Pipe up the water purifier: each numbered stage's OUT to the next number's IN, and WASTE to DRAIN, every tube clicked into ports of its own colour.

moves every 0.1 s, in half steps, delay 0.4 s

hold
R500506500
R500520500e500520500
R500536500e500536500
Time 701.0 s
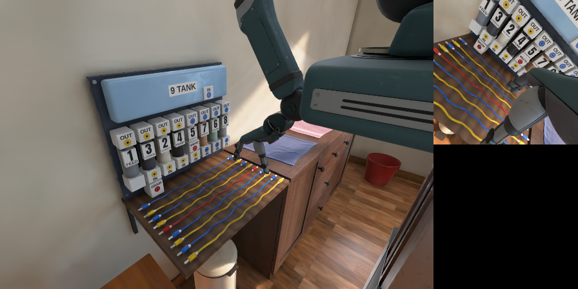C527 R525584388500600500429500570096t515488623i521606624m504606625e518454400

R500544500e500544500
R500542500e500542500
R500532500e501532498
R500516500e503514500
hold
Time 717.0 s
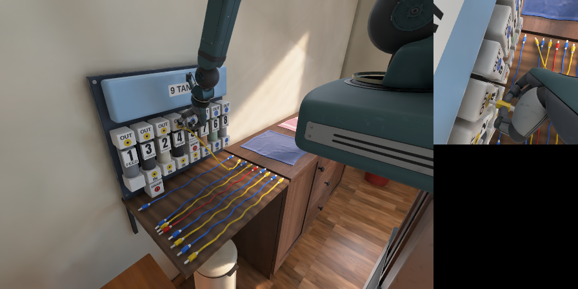C527 R465570428421561498553571546003t518534607i518558608m506546562e523441387

R493498505498500499500t502518490i504482487m500500501
R491498508497498495500t502521488i504480485
R487498510t503523485i505478482
R484498513t504526483i506475480
R482496516t505528480i506473477
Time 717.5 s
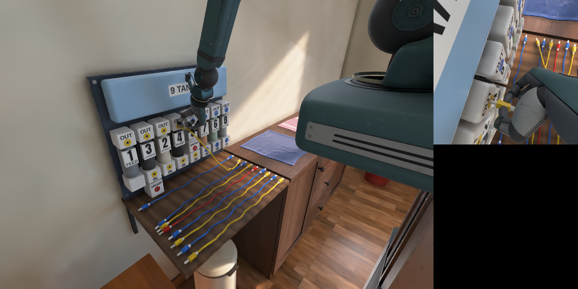C527 R464570429421561498553571546003t517534606i518558608m506546562e523441388

R483496515i507473476
R479494517t506528480
R478494518
Rt507527480i507473477
R480496515
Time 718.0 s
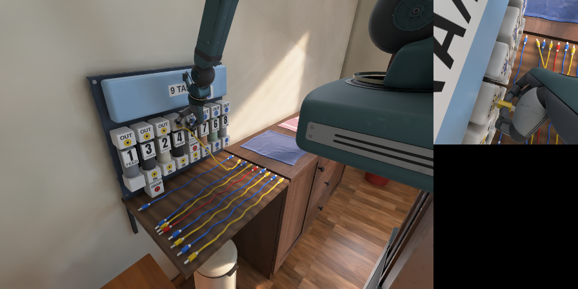C527 R463570430422563496555571545002t515535606i518558608m506546562e522442388

hold
hold
R492498507t506521486i505477484
R498500499t503508496i502491496
R498500499t500499500i500501500
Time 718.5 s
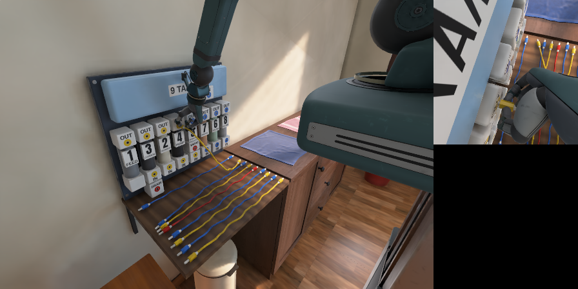C527 R462570431422563496555571544001t513536605i518559609m506546562e522442388

R498500499t499497501i499503500
Rt499495501i499505500
R498502499t502493500i499506499m500499505
R506502492501494498500t504495500m500499506
R515502484502490497500t504498500i500502499m500500506
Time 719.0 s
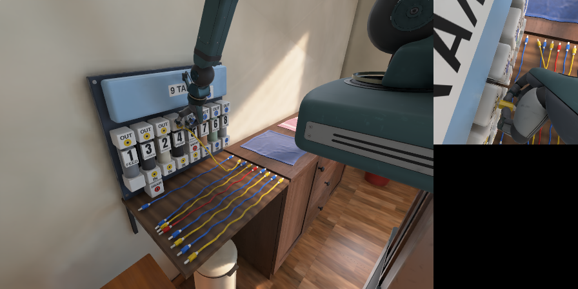C527 R462570431422562497555571545004t513535606i518561609m506546562e522442388

R518502481504486495500i500499499m500500506
R515504481504486495500m500499505
R510504487i500499500m500499504
Rt501500500
hold
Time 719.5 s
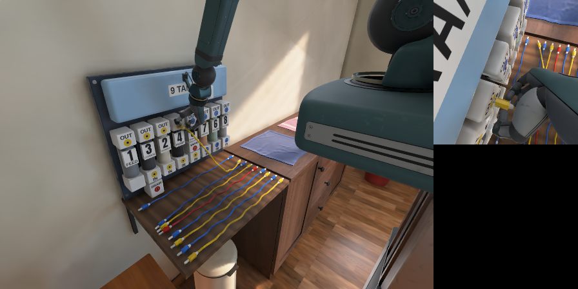C527 R464570428424564493553569550012t517529606i517566608m506545570e523441388

Rm500500501
Rt500505500i500495500
Ri501495500
Ri501495500
Ri501495500
Rt500501500i500495500
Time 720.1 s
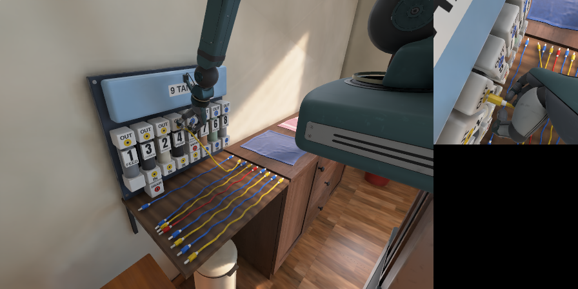C527 R466571427425565491552568552010t518530606i518565608m506543574e523440387

Rt500501500i500495500
Rt500502500i500501500
Rt500503500i500501499
Rt500503500
Rt500503500
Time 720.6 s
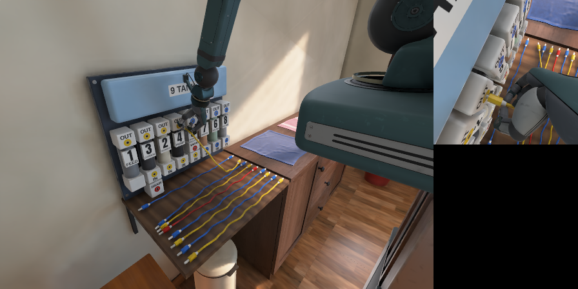C527 R466571427425565491552568552002t517534606i518558608m506543574e523440387

Rt500503500
Rt500498500
Rt501507495i501491496m500500498
Rt502513491i503486492m500500497
Rt502513492m500500497
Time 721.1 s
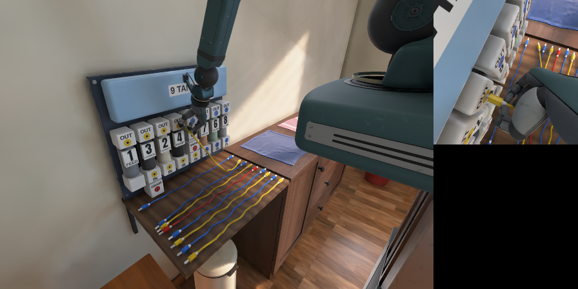C527 R466571427425565491552568552000t517538607i518559608m506544574e523440387

Rt502513493i503488493m500500497
Rt502513492i503487493m500500497
Rt502514492m500500497
Rt502515491i503486492m500500497
Ri503485491m500500497
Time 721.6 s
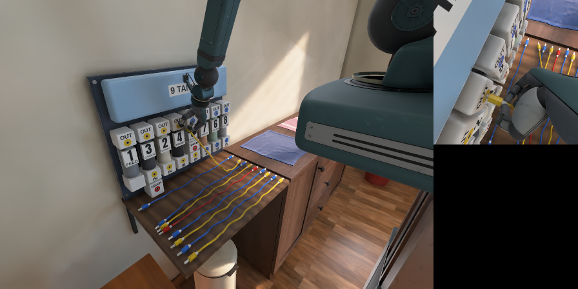C527 R466571426425565491552568552000t518539605i519556607m506544571e523440387

Rt502516490m500500497
Rt502517489i503484490m500500497
Rt502518489
Rt502518488i503483489m500501498
Rt503520486i504481487
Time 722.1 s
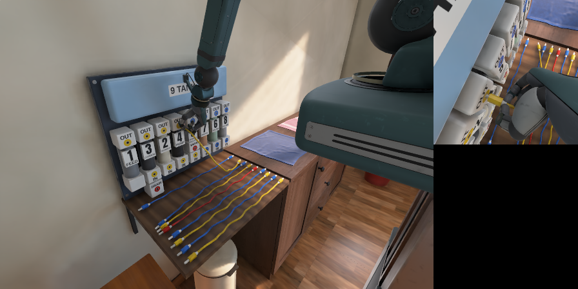C527 R466571426425565491552568552000t518539606i519556607m507544566e523440387

Rt504523483i505478484
R496498505t504525481i505477482
R492498507
R488496511t505527478i506475480
R484496513
R482496516
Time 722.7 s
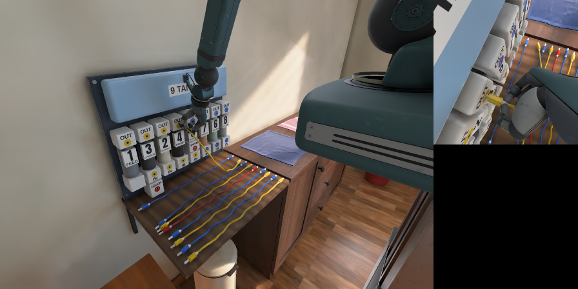C527 R466571426425565491552568552000t518539606i519556607m507545563e523440387

R479496519
R477494523
R474494523
hold
hold
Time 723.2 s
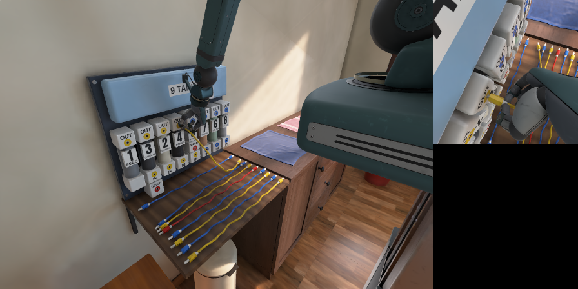C527 R465571427425565491553568551000t517540605i519556607m507545563e523441388

R488498508t505526479
R497500500t504518494i503481494m500500502
R498502499t502493513i498507514m500499507
R498502499t498470518i496528517m500500508
Rt499466514i497537513m500499504
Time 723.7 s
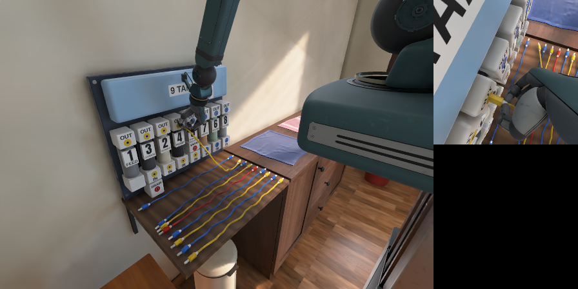C527 R465570427425565491553568551000t517540605i519556607m507545563e523441388

R496502499t498468507i498529505m500500505
R518480504500502500500t499485501i500512500
R539460508503502500500t499495500i500502500
R554450512508488496500
R559456519517470491500i500499500
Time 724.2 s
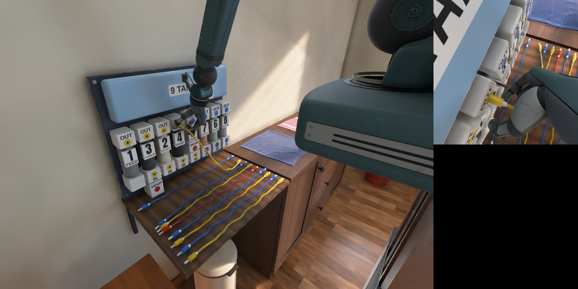C527 R464571428425565491552568552044t516507624i515589625m507544571e523440387

R561480526526454487500
R561506533531444484500
R561524539533442481500
R560534540533444478500
R561542539533446478500
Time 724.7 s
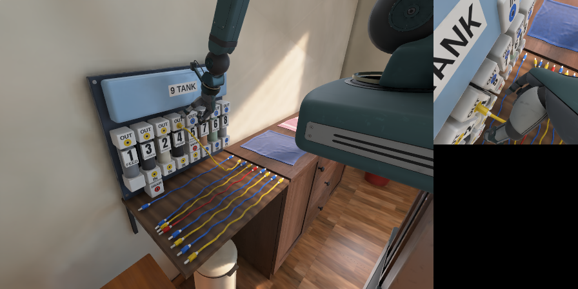C527 R478561431430570485544558569050t515502624i515590625m507544574e533431387

R561546539534446476500
R560548537534446473500
R557548538535448472500
R555550536535448472500
R552554534536450470500
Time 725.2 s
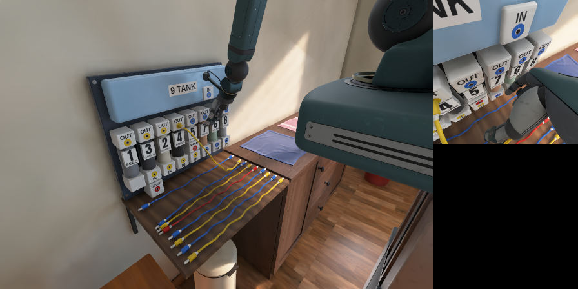C527 R495571441456587480509527596050t515502624i515590625m507544574e537437397

R549556534536452470500
R546560532538452469500
R545562531539454467500
R543564529540456466500
R540566530540458466500
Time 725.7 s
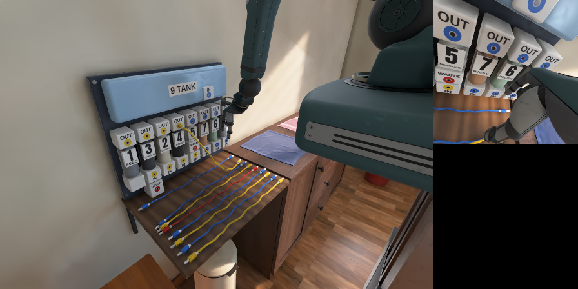C527 R508584450485599494470501595050t515502624i515590625m507544574e540446406

R537568527540458463500
R534570527538460459500
R532570528536462457500
R525564523533466462500
R522554517526472467500
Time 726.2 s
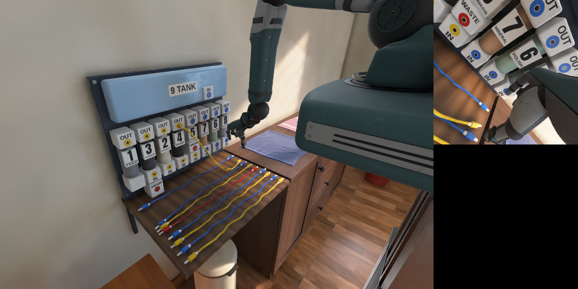C527 R520601459511595529432486572050t515502624i515590625m507544574e541464416

R516540512518480474500
R511526509512486482500
R505514504
hold
hold
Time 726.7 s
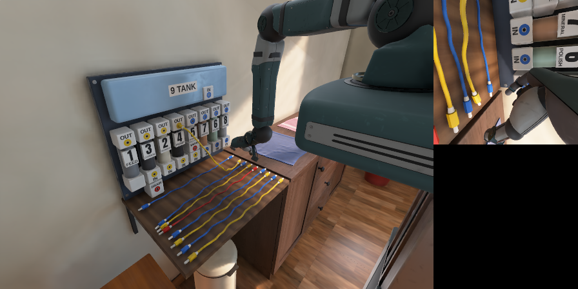C527 R528617467527574561410498543050t515502624i515590625m507544574e543488421

R499498502
R500500500
R506504489497500500500
R512510476494502498500
R515514468490502497500
R516520467485502496500
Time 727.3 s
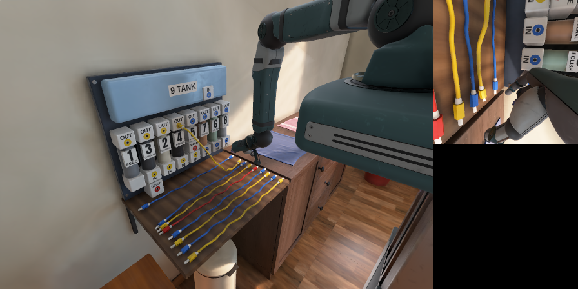C527 R529619468528572564409500541050t515502624i515590625m507544574e543490421

R514524470479502494500
R513528474478502493500
R507526485479502494500
R505520494482502493500
R511510496488502496500
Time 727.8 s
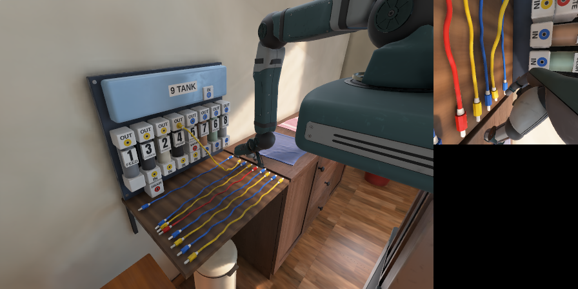C527 R533624460532577555409508541050t515502624i515590625m507544574e544490421

R521504493496504499500
R527500491500506500500
R527500491500506500500
R526500493500506500500
R526502493
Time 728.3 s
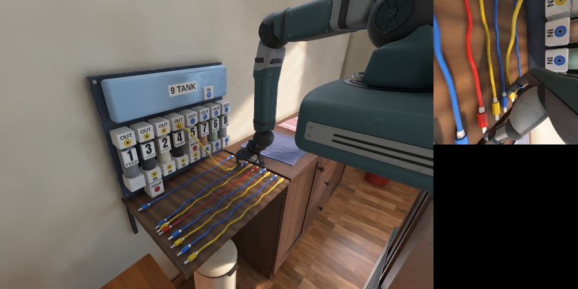C527 R535628457536582544411517542050t515502624i515591625m507544574e544490422

R518500497
R508500499500502500500
hold
R500500500
R499496502t500502499
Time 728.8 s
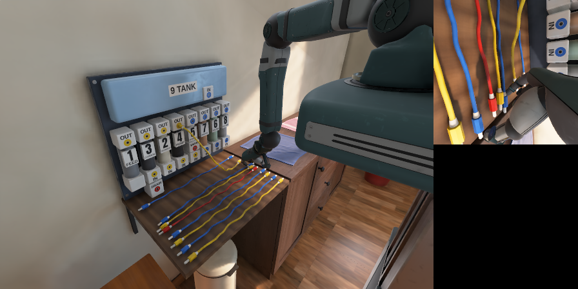C527 R542629455538582543413517546050t515502624i515591625m507544574e548490423

R498484503502498501500t501509493
R492470507504498501500t501512484
R484470513506498502500t500510484
R477478523510496503500t500509488
R476492524512496504500t501510495
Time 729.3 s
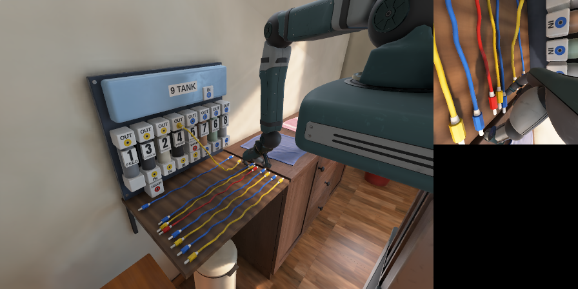C527 R542628455538582543413517546049t515504624i515591625m507544574e548490423

R477500523512496504500t501511498
R477502520509498505500t500502499i500493500
R477504520509498505500t501509497i502475498m500500498
R477506520510496503500t501504500i500494491m500500501
R477510520510496503500i501496482
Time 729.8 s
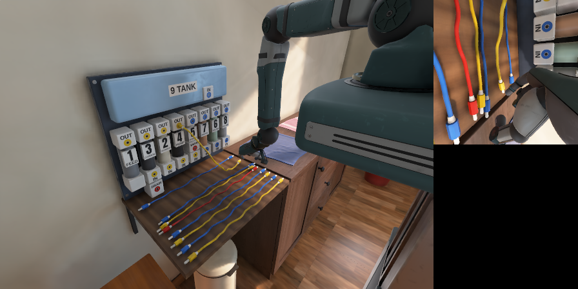C527 R537622460535579550411511545031t516522606i515591625m507544574e547487422

R481508518509498505500i500503485
R483508515508498503500t500497501i501495492
R487506510506498502500t500498500i501492498
R489504507506498502500t499500500i501491499
R493502505t501511496i502488495m500500498
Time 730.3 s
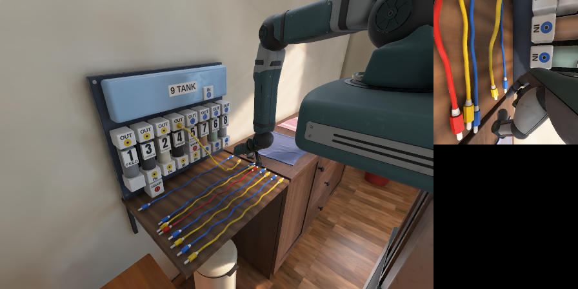C527 R531624466530575558410503543016t518529606i516576610m507544575e544493421

Rt500501500i500496500m499500500
Rt500505498i501493498m500500499
Rt502513494i503485493m500500497
R498502499t500499500i500497500m500499500
R490510503t500493503i499507504m500500501
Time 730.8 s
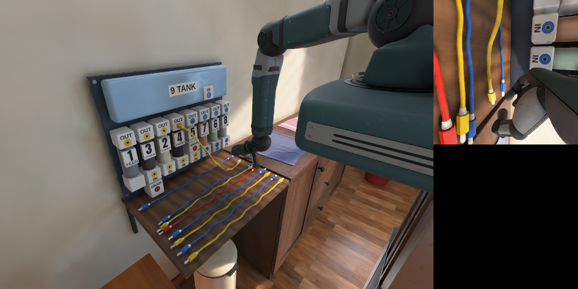C527 R528625468528574562409500542005t518533604i518563605m506544574e543496421

R482520506497498500500
R479528507i499506502
R485532503500498500500
R492528501
R497520500
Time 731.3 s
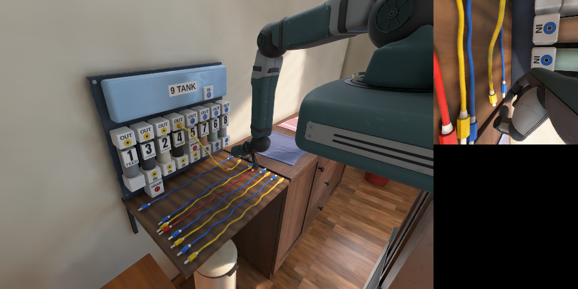C527 R527627469528574561409500541008t518531606i518563607m506543574e543498420

R497510500
hold
R498500499
hold
Rt500505500i500495500
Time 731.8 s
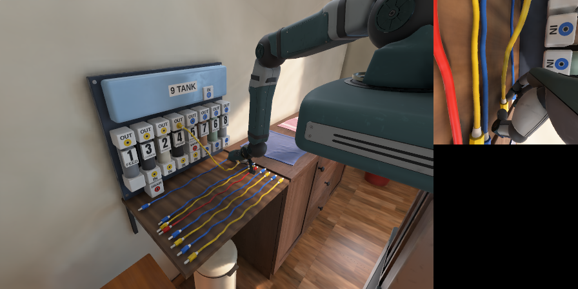C527 R525633469527574561408500540010t518529606i518565608m506544574e542504419

hold
hold
Rt500502500i501495500
Rt500498499i500499499
Rt500500498i500497498m500500498
Rt501503497i501496497m500500497
